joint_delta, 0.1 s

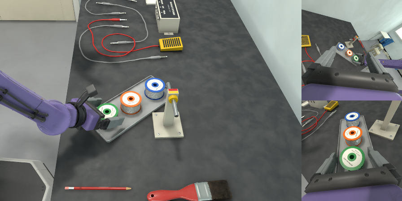R joints 143 -15 26 113 158 -33 20, 517 80 40, 53 62 -57, 76 -64 1, 94. L joints 137 101 80 117 98 76 -12, 460 353 328, 70 -57 -43, -42 -82 40, 94. Torso joints 622. Camera 637 -466 705, 1 67 -74, 100 5 6

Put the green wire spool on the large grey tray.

R531521507531491505502500 L500500501501500501501500
